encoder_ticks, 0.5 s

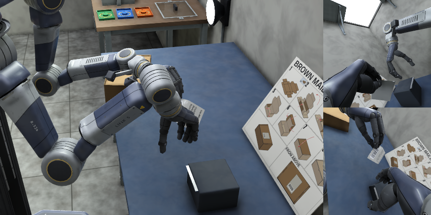R joints 17 37 -20 94 36 -106 -36, 496 -151 982, -8 -11 -99, 57 81 -14, 68, tips 15 6 125, 21 88 126, 4 89 125, -12 89 122, -27 88 109. L joints 46 -2 -51 106 76 -43 -72, 489 -5 1023, 56 -60 -57, -39 42 -82, 0, tips 15 -42 124, 21 -53 125, 4 -51 126, -12 -48 121, -27 -49 110. Torso joints 636. Base. Camera 509 -974 1638, -4 83 -55, 100 5 0
2238,2467,1825,3116,2460,843,1636,68,15,6,125,21,88,126,4,89,125,-12,89,122,-27,88,109,2572,2021,1464,3250,2916,1556,1231,0,15,-42,124,21,-53,125,4,-51,126,-12,-48,121,-27,-49,110,636,0,0,2048

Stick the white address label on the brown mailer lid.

2236,2466,1824,3120,2459,842,1640,68,15,5,125,21,89,126,4,89,125,-13,88,122,-27,90,108,2574,2018,1467,3252,2918,1551,1228,0,16,-53,120,20,-43,121,4,-48,124,-12,-48,121,-27,-50,110,636,-40,75,2053
